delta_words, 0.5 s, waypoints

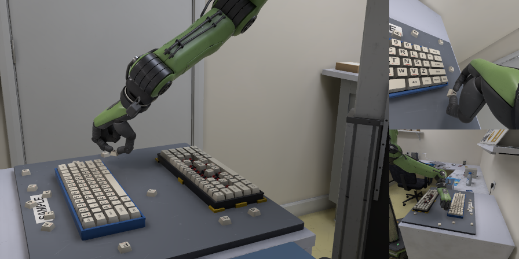R -176 312 894, 6 97 25, -93 -4 36, 3, tips 18 32 107, 19 58 109, 7 43 69, -10 41 61. Base. Camera 364, 0 28 96, 100 -1 0

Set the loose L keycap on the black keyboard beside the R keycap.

R right 12 up 1 away 29 tipaway 1 ccw 32 close 3t500502499i501496498m500500500r500500500
